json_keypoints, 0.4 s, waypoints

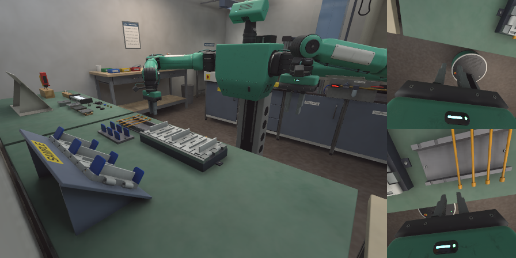R 507 -324 80, 0 1 -100, -1 -100 -1, 26. L 417 378 210, 0 -1 -100, 1 -100 1, 26. Base. Camera 1155 556 409, -69 -61 -38, -66 75 0
{"right": {"points": [507.0, -324.9, 199.8, 507.3, -301.3, 79.9, 507.1, -347.1, 79.6]}, "left": {"points": [416.5, 378.8, 330.0, 416.9, 354.9, 210.1, 416.4, 401.2, 209.9]}, "base": [0.0, 0.0, 0.000]}

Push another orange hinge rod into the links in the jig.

{"right": {"points": [508.6, -351.9, 183.5, 508.9, -329.1, 63.5, 508.6, -374.8, 63.5]}, "left": {"points": [417.0, 378.7, 329.7, 417.3, 355.0, 209.9, 416.8, 401.3, 209.6]}, "base": [0.1, 0.0, 0.000]}
